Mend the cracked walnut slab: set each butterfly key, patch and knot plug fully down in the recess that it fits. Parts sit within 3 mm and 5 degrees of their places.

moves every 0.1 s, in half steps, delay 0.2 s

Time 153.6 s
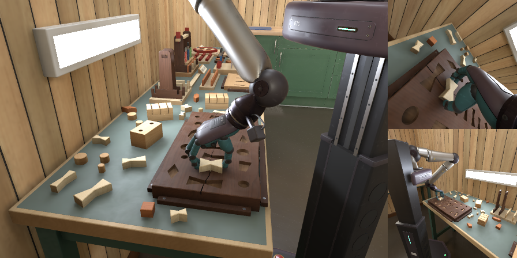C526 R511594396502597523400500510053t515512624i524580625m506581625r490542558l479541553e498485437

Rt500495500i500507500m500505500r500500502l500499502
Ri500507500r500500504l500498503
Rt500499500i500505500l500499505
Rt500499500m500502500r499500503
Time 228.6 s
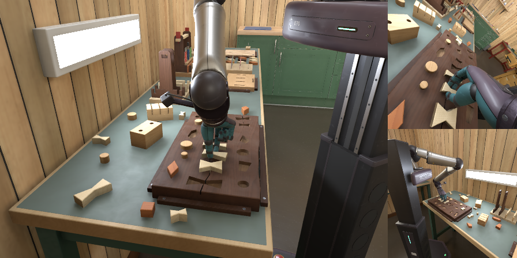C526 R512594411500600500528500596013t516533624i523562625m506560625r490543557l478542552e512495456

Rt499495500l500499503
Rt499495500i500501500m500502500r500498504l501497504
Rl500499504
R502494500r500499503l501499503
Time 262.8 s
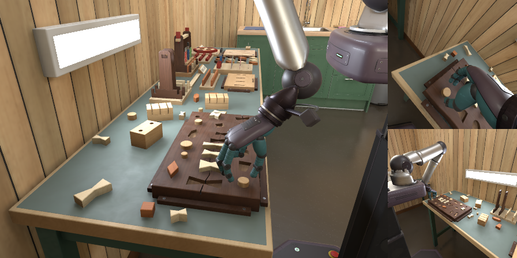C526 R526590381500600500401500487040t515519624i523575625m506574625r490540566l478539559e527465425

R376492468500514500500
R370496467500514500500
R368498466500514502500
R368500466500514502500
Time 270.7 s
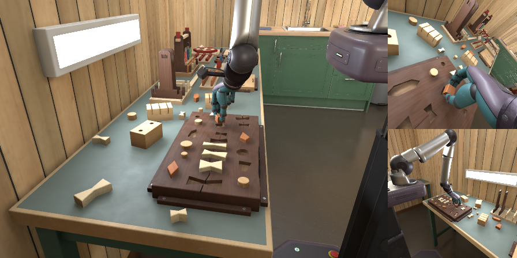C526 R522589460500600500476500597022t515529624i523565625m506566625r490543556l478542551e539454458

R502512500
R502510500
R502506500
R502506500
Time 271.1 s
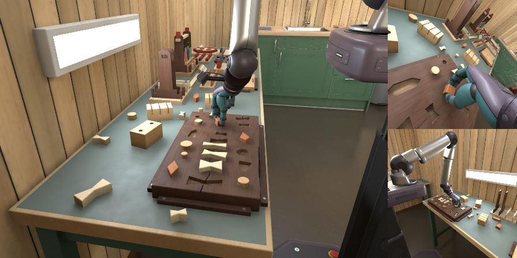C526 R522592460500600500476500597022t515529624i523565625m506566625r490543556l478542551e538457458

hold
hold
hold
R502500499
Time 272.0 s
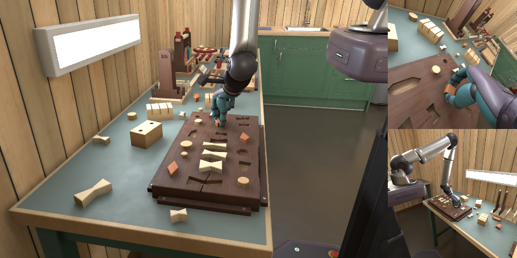C526 R522594461500600501476500597022t515529624i523566625m506566625r490543556l478542551e537458458

Rt500497500i500503500m500503500
Rt500495500i500505500m500505500
Rt500494500i500505500m500505500r500498504l500498504
Rt500496500i500503500l500499503
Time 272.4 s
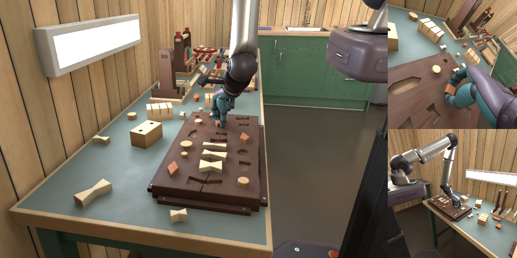C526 R522594460500600500476500597027t515526624i524568625m506568625r490543556l478542551e537459458

Rr500498507l501498506
Rt500498500i500501500m500501500
Rr500500504l500500503
R500494502i500501500r500500502l500500502
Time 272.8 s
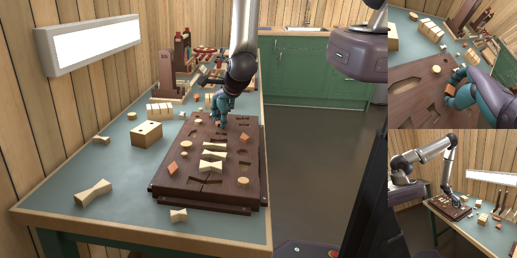C526 R522594460500600500476500597035t515522624i524572625m506572626r490540562l479539556e537459458

R496480507500504500500r500500502l500500502
R487466517500508500500t500495500i500506500m500506500
R465460540500516500500t500494500
R441462567500522500500
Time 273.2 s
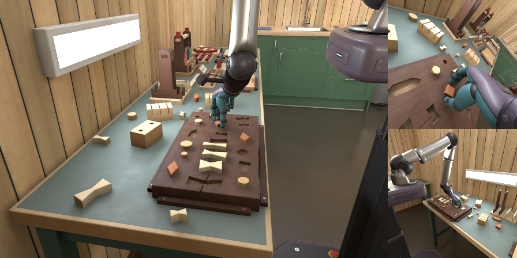C526 R521593461500600501477500597038t515520624i524573626m506573626r490540565l478539559e537458458

R421470589500528500500e523488531
R410478603500532500500
R406484608500534502500
R404492607500532502500
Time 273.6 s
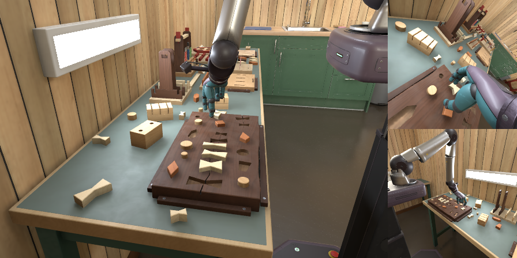C526 R512587472500600501489499599049t514515624i524579626m506579626r490540566l478539559e541453460

R409500605500530502500
R416512594500528500500
R438526571500522500500
R461536546500514502500
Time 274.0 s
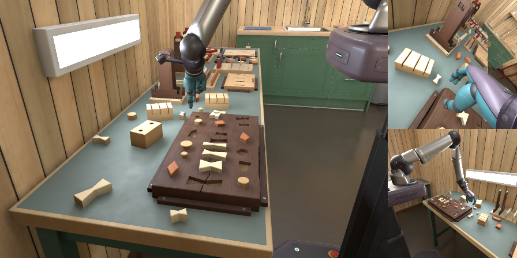C526 R496586489500600500507500600049t514515624i524579626m506579626r490540566l478539559e542458466

R482534522
R494524509
hold
hold
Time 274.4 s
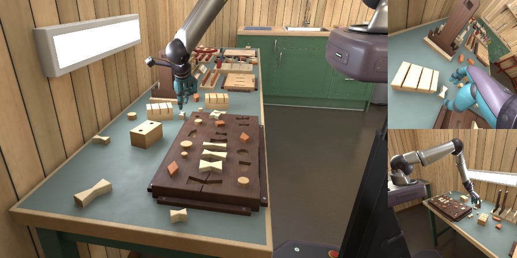C526 R489591497500600500515500599049t514515624i524579626m506579626r490540566l478539559e540468470

hold
hold
R502514500
R502530500t501502500i500499500m500499500
R502542500t501507499i500497499m500497499l501500499
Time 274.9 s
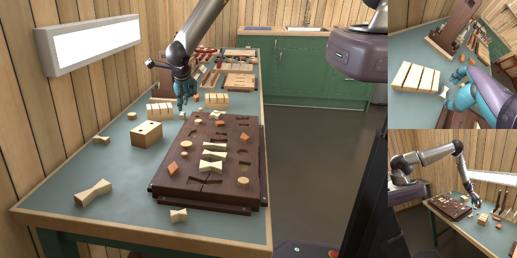C526 R489593497500600500515500599049t514515624i524579626m506579626r490540566l478539559e539469470

R500544500t500505500i500495500m500495500l501500500
R502536499t500504500i500498500m500498500
R502528499t500500501i500498500m500498500
Rt500504500i500498500m500497500
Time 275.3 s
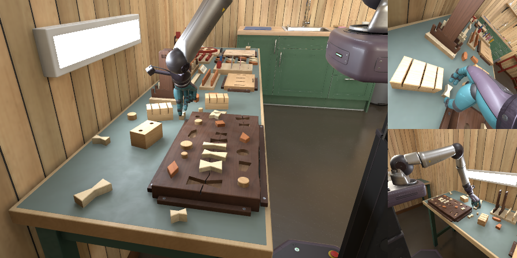C526 R489599497500600500515500599040t515520624i524575625m506575625r490540566l479539559e538474470

R502508499t500499500i500501500m500499500
Rt500499500i500500501
Rt500503500i500495500m500495500
Ri500495500m500495500
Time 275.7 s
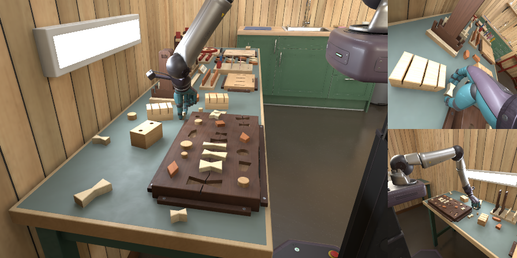C526 R489602497500600500515500599038t515521624i524574625m506573625r490540566l479539559e537477470

Rt500502500i500498500m500499500
Rt500507499i500497499m500498499r500500499l500500499
Rt501513497i499494498m500495498r500500497l500500497
Rt501515496i499492498m500493497
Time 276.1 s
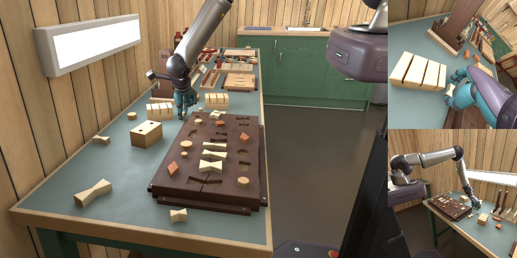C526 R489602497500600500515500599033t515523624i524571626m506571625r490540566l479539559e537477470

Rr500500497l501500497
Rm499493498r500500497
Rt501514497i499492499l500501498
Rr499500497l500500498
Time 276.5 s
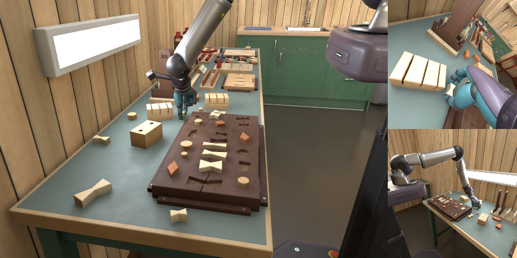C526 R489602497500600500515500599029t515525624i523570625m507570624r491540562l479539556e537477470

hold
Rt501513497i500493498r500501497l500501498
Rt501511498i500494499m500495499l500501498
R502488500t501509498i500496499m500496499r500501498
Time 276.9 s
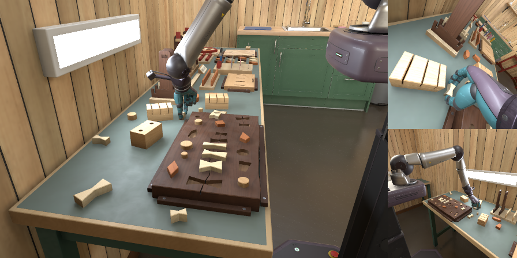C526 R489602497500600500515500599029t515525624i523569626m506569625r490540559l479539554e537477470

R502472499500498500500t501508498r499501499l500501499
R510452494500490500500m500497499
R522436487500480500500t500507499r500502499l500501499
R532432479500468500500t501508498m500496499
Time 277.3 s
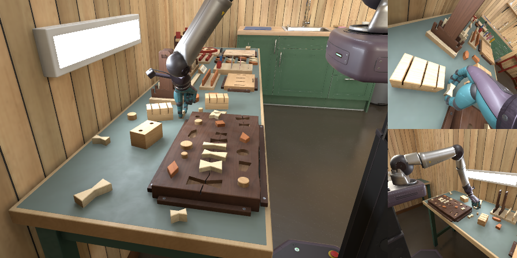C526 R489600497500600500515500599030t515525624i524570625m506569625r490541557l478541552e537476470

R542440474500460500500t501510498i499495499
R547454469500454500500m500495499
R550466467500454500500t501511498
R552476466500454500500i500494499
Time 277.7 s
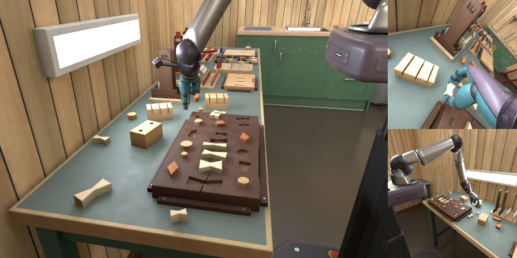C526 R493590494499600500497500600030t515525624i524570625m506570625r490543556l478542551e541463469

R554482466500454500500
R555484464500452500500t501509498i500495499
R557486465500452498500m500496499
R555488463500452500500t501507499i499496499
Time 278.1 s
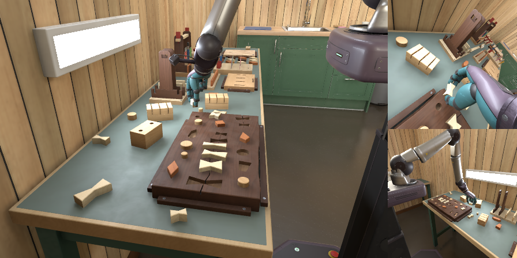C526 R502586488499600500471500596030t515525624i524569625m506569625r490543556l478542551e545453467

R557492463500452500500
R558492461498452500500m500497499r500500501l500500501
R558492461498452500500t500507499i500497500
R558494461498452500500r500499501l501499501
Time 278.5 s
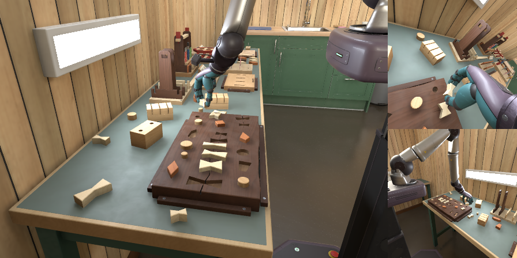C526 R511584482500600501446499584030t515524624i524569625m507569625r490543556l478542551e550448469

R558494461500454500500t500506499r500499501l501499501
R558496461500454500500t501505499m499498499r500499501l501499501e548502545
R558496459500452502500t501504499i499498499r500500502l500500502e550504546
R558498459500452502500t501503499m500499499r500499502l500500502e550506546
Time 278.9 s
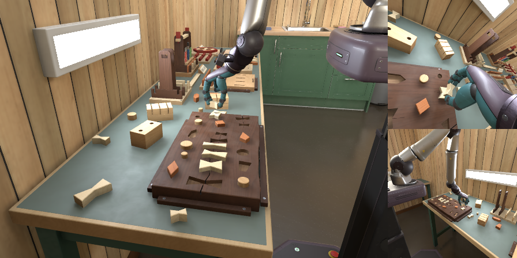C526 R520583476501600500426500567030t515524625i524570626m507570625r490542558l479541552e557446475

R560498460500452502500r500499503l500499502e547506543
R560500460500452500500t500507499i500497500m500497500e545508541
R560502460500452500500t501512498i500494499m500495499r499501499l500500499
R559504462500454500500t501515496i500492498m500493498
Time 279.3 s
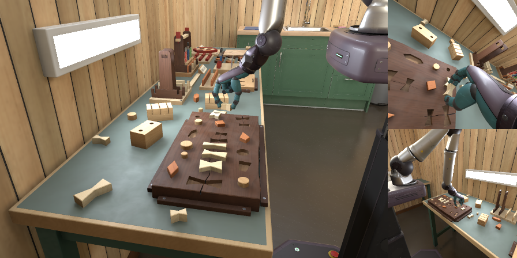C526 R529583470500600500411500545031t515524624i523570625m507570625r490541560l478540555e564447482

R557508463498456500500t501513497i499493498m500494498r500501497l501501498
R550514467498462500500t500510498i499495499m499495499r500501497l501501498
R538522475498470500500t500509498
R523526483500480500500t501508498m500496499r500501498l500501499
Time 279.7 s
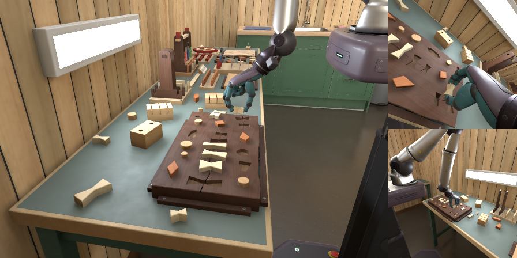C526 R538584463500600500402500520029t515525624i524569625m507569625r490542558l479541553e571449488

R513524491i500495499
R505516495t501507499i500496499
Rm500497499
Rt500508499
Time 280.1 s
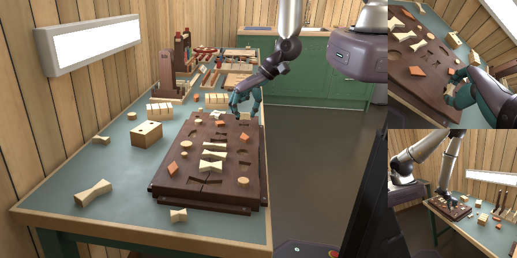C526 R542588461500600500400500509030t515524624i524569625m507569625r490543556l478542551e573453492

R502500500
hold
Rt501507499r500500501
Rt501506499i500497500r500499501l500499501
Rr500499502
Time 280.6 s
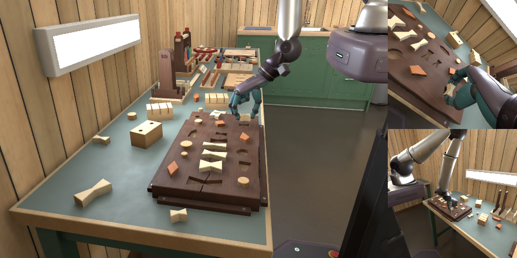C526 R542588461500600500400500509030t515524624i524569625m507570625r490543556l478542551e573455493

Rt501505499i499498500m499498499l500499502
Rt500504499r500499502
Rt500503499m500499499r500499502l501499502
Rt500504499i500498499
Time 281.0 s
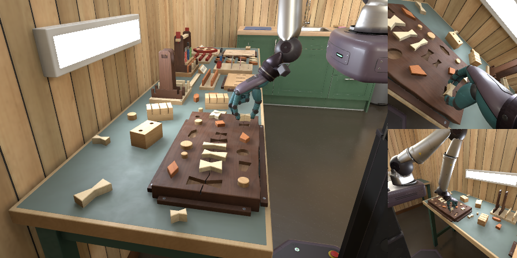C526 R542588461500600500400500509031t515524625i524570626m506570625r490542558l478541553e573455493

Rt500506499i500497499m500498500
Rt501510498i500495499m500496499r500501499l500501499
Rt501512498i500494499m500494499r500501498
R502504499r500501497l500501498
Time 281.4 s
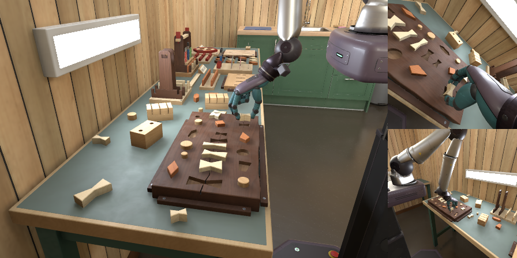C526 R542588461500600500400500509031t515524624i523570625m506570625r490541560l479540554e573455493

R502512499l500501498
R502518499t501509498i499495499m499496499r499501498
R500520498t501507498i499496499
R500516500500502500500t501505499i499497499m500497499
